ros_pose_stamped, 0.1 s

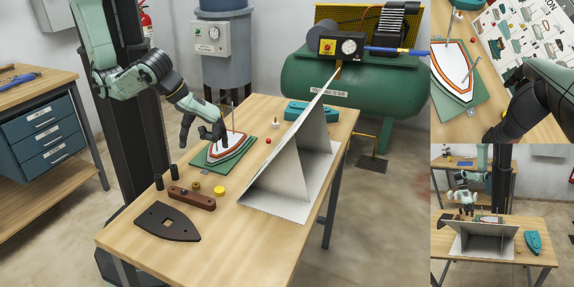R 343 321 944, 4 -9 -99, 2 100 -9, 72, tips 19 -6 149, 19 118 150, 8 52 89, -13 49 80. Base. Camera 1120 351 1433, -84 0 -54, 5 100 -7
pose: {position: {x: 0.3432, y: 0.3205, z: 0.9439}, orientation: {x: 0.007, y: 0.999, z: -0.046, w: 0.021}}
gripper: {position: 0.0717}
thumb: {thumb_x: 0.0190, thumb_y: -0.0057, thumb_z: 0.1487}
index: {index_x: 0.0194, index_y: 0.1179, index_z: 0.1498}
middle: {middle_x: 0.0079, middle_y: 0.0524, middle_z: 0.0892}
ring: {ring_x: -0.0134, ring_y: 0.0487, ring_z: 0.0798}
base: {forward: 0.0000, left: 0.0000, turn_left: 0.000}

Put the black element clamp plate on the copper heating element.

pose: {position: {x: 0.3905, y: 0.2983, z: 0.9299}, orientation: {x: -0.116, y: 0.990, z: -0.076, w: 0.017}}
gripper: {position: 0.0720}
thumb: {thumb_x: 0.0194, thumb_y: -0.0061, thumb_z: 0.1485}
middle: {middle_x: 0.0079, middle_y: 0.0523, middle_z: 0.0888}
ring: {ring_x: -0.0134, ring_y: 0.0486, ring_z: 0.0792}
